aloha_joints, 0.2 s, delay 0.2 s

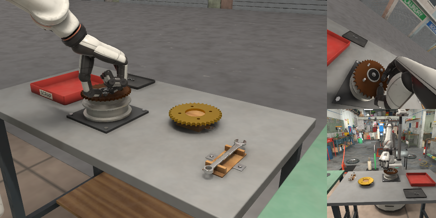R joints 5 -11 134 -15 23 8, 533 -28 82, 0 1 -100, 98 -18 0, 8, tips 25 46 155, 25 88 157, 9 62 105, -14 57 93, -31 55 84. Torso joints 409. Base. Camera 18 -751 409, 66 64 -39, 69 -73 -1
[0.082, -0.188, 2.337, -0.258, 0.404, 0.135, 0.06, 0.025, 0.046, 0.155, 0.025, 0.088, 0.157, 0.009, 0.062, 0.105, -0.014, 0.057, 0.093, -0.031, 0.055, 0.084, 0.409, 0.000, 0.000, 0.000]

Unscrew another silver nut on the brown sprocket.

[-0.040, -0.172, 2.319, -0.808, 0.588, 0.881, 0.05, 0.025, 0.046, 0.155, 0.025, 0.087, 0.156, 0.008, 0.062, 0.105, -0.014, 0.057, 0.093, -0.030, 0.055, 0.084, 0.409, 0.000, 0.000, 0.000]
